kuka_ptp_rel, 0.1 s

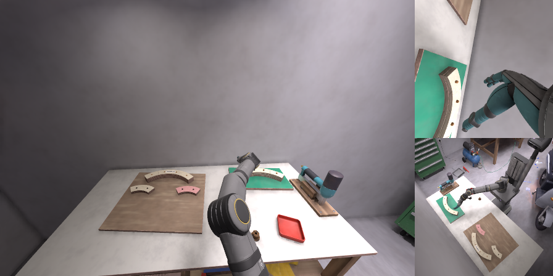R joints 149 -51 113 78 85 32 -107, 681 -127 169, 38 -60 -70, 85 52 1, 81, tips 13 -10 103, 18 89 104, 4 89 105. Torso joints 466. Base. Camera 32 152 670, 90 -6 -44, -7 -100 0

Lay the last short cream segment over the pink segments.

PTP_REL {A1 -1.30, A2 1.51, A3 -0.20, A4 2.57, A5 0.74, A6 -0.68, A7 -2.10}
